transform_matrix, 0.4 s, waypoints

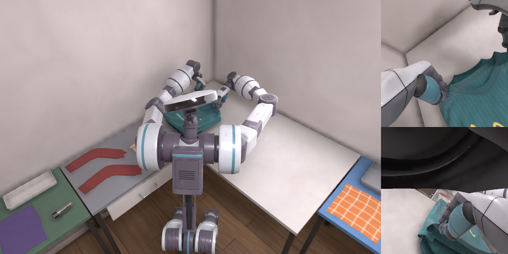R 741 -122 114, -34 30 -89, -66 60 46, 0, tips 21 40 152, 30 58 153, 6 57 153. L 904 43 108, -33 31 -89, -66 60 46, 0, tips 21 -50 154, 30 -68 156, 6 -62 155. Base. Camera -788 -133 1292, 74 10 -66, 9 -99 -5
right matrix: -0.671 -0.657 -0.344 0.741 -0.742 0.601 0.298 -0.122 0.011 0.455 -0.890 0.114; gripper: 0.000; thumb: 0.021 0.040 0.152; index: 0.030 0.058 0.153; middle: 0.006 0.057 0.153
left matrix: -0.675 -0.658 -0.334 0.904 -0.738 0.597 0.315 0.043 -0.008 0.459 -0.889 0.108; gripper: 0.000; thumb: 0.021 -0.050 0.154; index: 0.030 -0.068 0.156; middle: 0.006 -0.062 0.155
base: 0.000 0.000 0.000

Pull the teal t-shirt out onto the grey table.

right matrix: -0.670 -0.677 -0.303 0.730 -0.742 0.615 0.266 -0.110 0.006 0.403 -0.915 0.132; thumb: 0.023 0.047 0.150; index: 0.030 0.052 0.151; middle: 0.006 0.057 0.152
left matrix: -0.674 -0.672 -0.306 0.892 -0.738 0.612 0.284 0.054 -0.004 0.418 -0.909 0.126; thumb: 0.023 -0.067 0.149; index: 0.029 -0.057 0.152; middle: 0.006 -0.057 0.153
